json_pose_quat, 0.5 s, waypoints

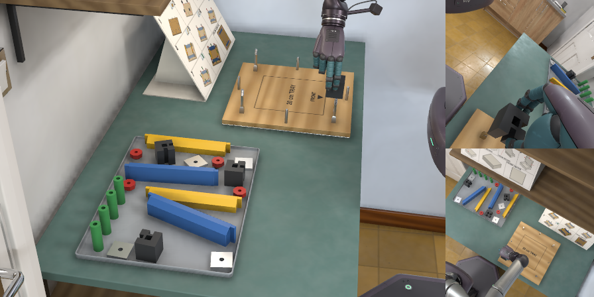R 379 -196 947, 0 1 -100, 2 100 1, 38, tips 15 20 124, 23 73 126, 6 73 125, -10 42 56, -22 42 51. Base. Camera 394 1309 1755, 15 -81 -57, -98 -18 0
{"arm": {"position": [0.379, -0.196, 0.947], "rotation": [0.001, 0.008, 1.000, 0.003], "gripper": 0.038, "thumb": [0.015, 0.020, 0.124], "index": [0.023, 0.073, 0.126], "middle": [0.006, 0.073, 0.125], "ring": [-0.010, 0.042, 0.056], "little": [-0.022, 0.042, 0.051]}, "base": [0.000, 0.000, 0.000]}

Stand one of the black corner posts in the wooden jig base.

{"arm": {"position": [0.373, -0.201, 0.911], "rotation": [-0.007, 0.002, 1.000, 0.003], "gripper": 0.023, "thumb": [0.018, 0.050, 0.115], "index": [0.022, 0.056, 0.122], "middle": [0.006, 0.059, 0.120], "ring": [-0.010, 0.043, 0.056], "little": [-0.021, 0.042, 0.051]}}
